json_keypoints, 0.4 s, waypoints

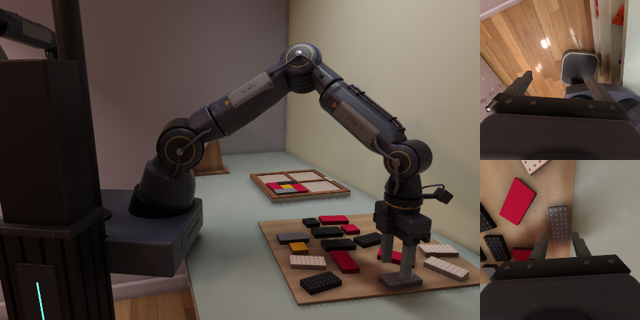R -60 -685 55, 0 0 -100, -93 -36 0, 48. L 340 286 314, 0 0 -100, 0 -100 0, 110. Base. Camera -722 -454 436, 96 13 -25, 14 -99 -1
{"right": {"points": [-59.9, -684.4, 174.8, -28.4, -672.3, 54.7, -92.2, -696.8, 55.0]}, "left": {"points": [340.5, 285.6, 433.9, 340.3, 220.7, 313.9, 340.3, 350.7, 314.0]}, "base": [0.0, 0.0, 0.000]}

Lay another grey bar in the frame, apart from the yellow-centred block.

{"right": {"points": [-59.4, -685.5, 151.8, -27.9, -673.4, 31.7, -91.7, -697.9, 32.0]}, "left": {"points": [340.4, 285.9, 433.9, 340.2, 220.8, 314.0, 340.2, 350.8, 313.9]}}
